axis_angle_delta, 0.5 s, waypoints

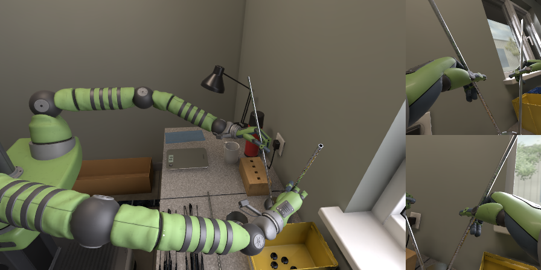R 984 -224 220, 58 61 -54, 67 3 75, 0, tips 55 67 136, 17 27 119, 5 28 118. L 965 -6 237, 53 -70 -47, -52 17 -84, 0, tips 53 -70 136, 18 -27 121, 5 -28 118. Camera 624 -713 811, 9 83 -55, 99 -10 1

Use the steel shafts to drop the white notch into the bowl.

right position: 0.1 -0.6 -0.1; rotation: 0.94 0.34 -0.10 0.1; thumb: -0.9 1.4 -0.4; index: -0.1 -0.2 -0.1; middle: 0.0 0.0 0.0
left position: 0.1 0.8 -0.1; rotation: -0.91 0.40 0.07 0.1; thumb: -0.9 -1.8 -0.8; index: -0.2 0.4 -0.3; middle: 0.0 -0.1 0.0
